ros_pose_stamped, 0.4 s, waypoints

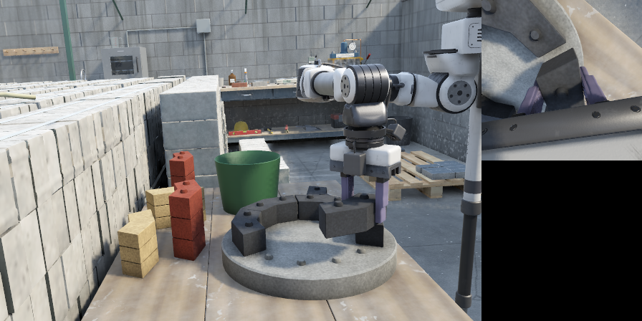R 491 470 119, 0 0 -100, -84 54 0, 50. Base. Camera 558 1240 389, 19 -96 -22, -98 -18 -5
pose: {position: {x: 0.4907, y: 0.4698, z: 0.1194}, orientation: {x: 0.482, y: -0.876, z: -0.001, w: 0.002}}
gripper: {position: 0.0499}
base: {forward: 0.0000, left: 0.0000, turn_left: 0.000}

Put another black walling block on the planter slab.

pose: {position: {x: 0.4907, y: 0.4682, z: 0.1014}, orientation: {x: 0.482, y: -0.876, z: -0.001, w: -0.004}}
gripper: {position: 0.0369}
base: {forward: -0.0001, left: -0.0002, turn_left: 0.000}
